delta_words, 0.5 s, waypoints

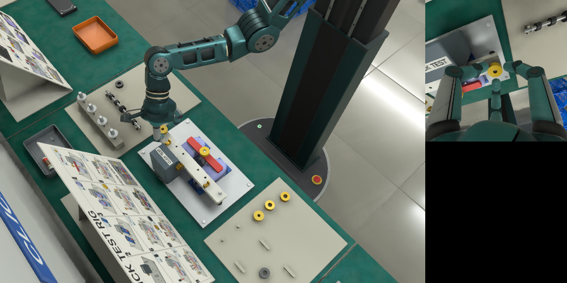R -119 953 603, 1 99 11, 13 -11 99, 33, tips 0 -25 152, 21 12 152, -22 13 152. Base. Camera 1051, 3 86 50, 100 -3 0

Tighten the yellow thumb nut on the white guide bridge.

R left 1 near 1 ccw 66 open 1t500500501i501501500m500500500 B500500500
